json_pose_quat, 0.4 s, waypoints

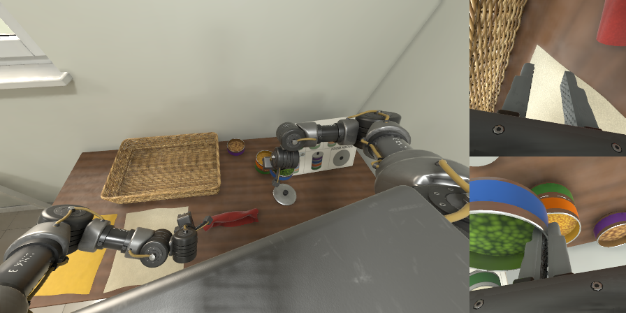R 454 -318 176, 40 -12 -91, 30 96 0, 4. L 367 99 96, 62 2 -79, -79 -1 -62, 30. Base. Camera 120 -24 816, 56 -19 -81, -32 -95 0
{"right": {"position": [0.454, -0.318, 0.176], "rotation": [0.210, 0.147, 0.966, -0.031], "gripper": 0.004}, "left": {"position": [0.367, 0.099, 0.096], "rotation": [0.236, -0.672, 0.665, -0.225], "gripper": 0.030}, "base": [0.000, 0.000, 0.000]}

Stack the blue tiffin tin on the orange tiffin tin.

{"right": {"position": [0.521, -0.293, 0.172], "rotation": [0.211, 0.111, 0.971, -0.023], "gripper": 0.000}, "left": {"position": [0.366, 0.099, 0.095]}}
